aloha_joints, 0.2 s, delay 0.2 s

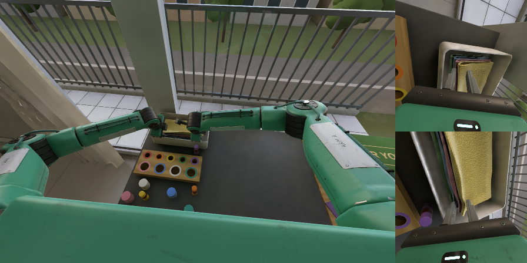R joints 76 8 -107 85 53 -70 3, 609 48 71, 37 -2 -93, 93 -5 37, 25. L joints 53 47 -76 101 46 -67 -35, 618 246 68, 36 -3 -93, 93 -4 37, 25. Torso joints 640. Base. Head 5 52. Camera 131 8 722, 61 5 -79, 9 -100 0
[0.927, 0.823, -1.326, 1.756, 0.804, -1.169, -0.618, 0.23, 1.323, 0.147, -1.865, 1.488, 0.929, -1.214, 0.044, 0.23, 0.640, 0.000, 0.000, 0.000, 0.088, 0.908]

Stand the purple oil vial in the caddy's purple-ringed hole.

[0.926, 0.842, -1.323, 1.796, 0.802, -1.186, -0.602, 0.23, 1.330, 0.155, -1.861, 1.526, 0.925, -1.234, 0.065, 0.23, 0.640, 0.000, 0.000, 0.000, 0.088, 0.908]
